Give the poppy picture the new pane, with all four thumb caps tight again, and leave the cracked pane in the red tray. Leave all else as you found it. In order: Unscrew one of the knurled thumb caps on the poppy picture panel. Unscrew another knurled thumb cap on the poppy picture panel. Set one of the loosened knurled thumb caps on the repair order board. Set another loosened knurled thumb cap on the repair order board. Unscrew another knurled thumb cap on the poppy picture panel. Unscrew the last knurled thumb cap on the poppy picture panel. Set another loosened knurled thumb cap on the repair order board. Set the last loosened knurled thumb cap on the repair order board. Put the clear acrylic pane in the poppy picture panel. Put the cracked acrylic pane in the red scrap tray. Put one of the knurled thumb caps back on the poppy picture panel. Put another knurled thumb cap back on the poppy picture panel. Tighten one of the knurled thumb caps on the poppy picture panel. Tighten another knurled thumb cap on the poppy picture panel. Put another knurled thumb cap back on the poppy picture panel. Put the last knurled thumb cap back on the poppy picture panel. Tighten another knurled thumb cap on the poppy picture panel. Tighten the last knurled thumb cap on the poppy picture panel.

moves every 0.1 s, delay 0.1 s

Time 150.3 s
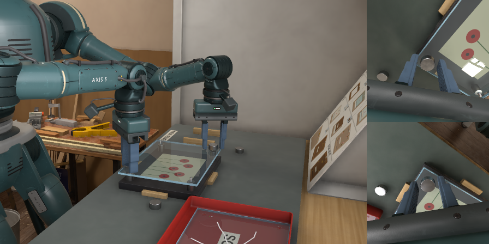C517 R474593467500600500455500589035e427532410 L525593505500600500400500490029e476557559

hold
hold
hold
hold
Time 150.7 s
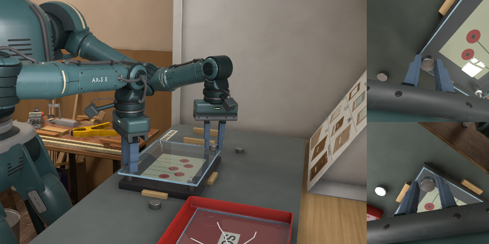C517 R474593467500600500455500589025e427532410 L525593505500600500400500490024e476557559

hold
R500500500500504500500 L500499500500504500500
R500500500500524500500 L500499500500525500500e503494505
R500500500500547500500 L500500500500547500500
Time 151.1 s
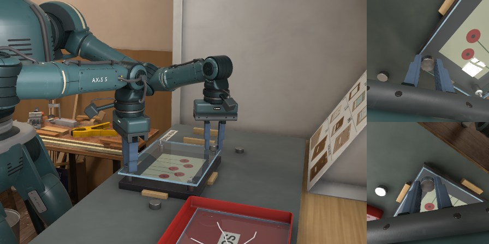C517 R474593467500600500457500590024e427532410 L525593505500600500400500492024e476557559

R500500500500557500500 L500500500500557500500
R500500500499558501500 L500500500500558500500
R500500500499559501500e500501500 L500500500500559501500
R500500500499559500500 L500500500500559501500
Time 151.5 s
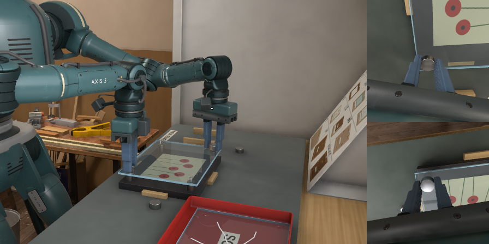C517 R474593467500600500543500591024e426534409 L525593505500600500431500573024e478553563

R500500500499559500500 L501500500500559501500e505489504
R500500500499559501500 L501500500500559501500
R500500501500559501500 L501500500500558500500
R500500500500560501500 L501500499499559500500
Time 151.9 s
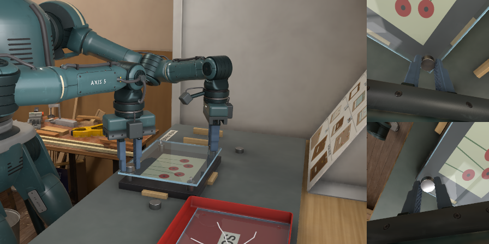C517 R474593467501600500597499524024e426536410 L525593505500600500513500599024e480550565

R500500500499559501500e500504501 L501500499499559500500
R501500500499558501500 L501500499499559501500
R501500501500559501500 L500500499499559501500
R501500500500560500500e499504500 L500500499499559500500
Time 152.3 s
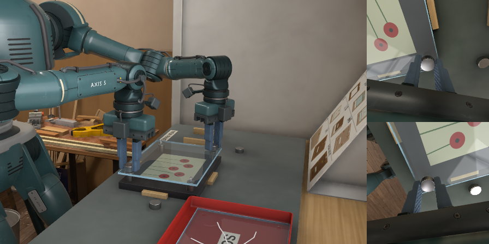C517 R474593467500600499586499450024e426537410 L525593505500600500579500562024e481548565

R501500500500559500500 L500500499499559501500
R501500500500559500500 L500500499500559501500e503491501
R501500500499559500500 L500500499500559501500
R501500500499559500500 L500500499499559501500
